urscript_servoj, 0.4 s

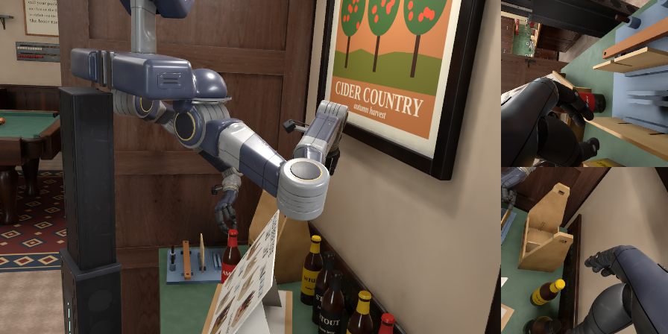R joints 76 76 -74 110 92 -73 -15, 437 -241 433, 0 0 -100, 69 72 0, 96, tips 15 -12 123, 21 106 124, 4 106 125, -13 107 122, -28 104 102. L joints 33 68 -126 46 -33 79 1, 430 153 144, 11 -56 -82, 95 30 -7, 23, tips 15 -28 124, 23 -66 125, 6 -66 125, -10 -40 66, -22 -39 59. Torso joints 795. Base. Camera -406 -1053 788, 58 77 -27, 81 -59 6
servoj([1.3186, 1.3311, -1.2947, 1.9153, 1.5986, -1.2799, -0.2631]) # right
rq_move(0) # right
set_thumb([0.015, -0.012, 0.123]) # right
set_index([0.021, 0.106, 0.124]) # right
set_middle([0.004, 0.106, 0.125]) # right
set_ring([-0.013, 0.107, 0.122]) # right
set_little([-0.028, 0.104, 0.102]) # right
servoj([0.5751, 1.1872, -2.2029, 0.8093, -0.5732, 1.3726, 0.0137]) # left
rq_move(195) # left
set_thumb([0.015, -0.028, 0.124]) # left
set_index([0.023, -0.066, 0.125]) # left
set_middle([0.006, -0.066, 0.125]) # left
set_ring([-0.010, -0.040, 0.066]) # left
set_little([-0.022, -0.039, 0.059]) # left
set_torso([0.795])
set_base([0.000, 0.000, 0.0000])

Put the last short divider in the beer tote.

servoj([1.3190, 1.3289, -1.2973, 1.9153, 1.5964, -1.2785, -0.2642]) # right
servoj([0.5716, 1.1748, -2.2075, 0.7332, -0.7211, 1.5637, -0.2395]) # left
rq_move(194) # left
set_ring([-0.010, -0.040, 0.065]) # left
set_little([-0.021, -0.039, 0.059]) # left
set_torso([0.797])
